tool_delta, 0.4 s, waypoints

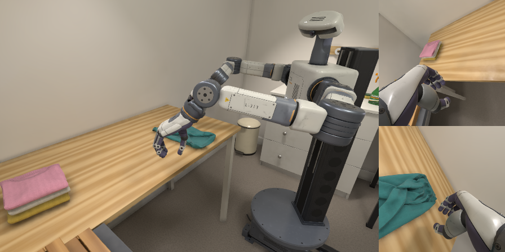R 38 410 1123, -6 98 19, -97 -10 20, 31, tips 15 24 124, 21 70 125, 4 69 125, -13 70 122, -28 72 110. L -52 353 574, 0 100 0, 100 0 -10, 32, tips 15 -23 124, 21 -70 125, 4 -70 125, -12 -71 122, -28 -73 109. Base. Camera 1315, 0 42 91, 100 -1 0

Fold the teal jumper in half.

R514382468509521476499t500500500i500500500m500501500r500500500l500500500 L500500500500500500500t500500500i500500500m500500500r500500500l500500500 B500500500
